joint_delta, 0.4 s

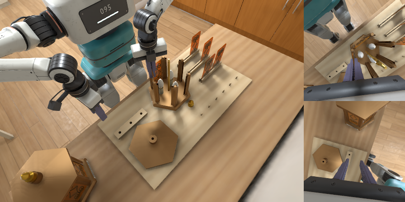R joints 132 58 -126 122 -72 80 136, 372 -260 213, 0 0 -100, -98 -18 0, 44. L joints 119 16 -111 110 114 -70 57, 362 26 198, 0 0 -100, 46 89 0, 3. Torso joints 366. Base. Camera 763 -265 781, -43 29 -85, 66 75 -8

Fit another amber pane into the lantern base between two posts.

L467490475508456533521497 B500500500
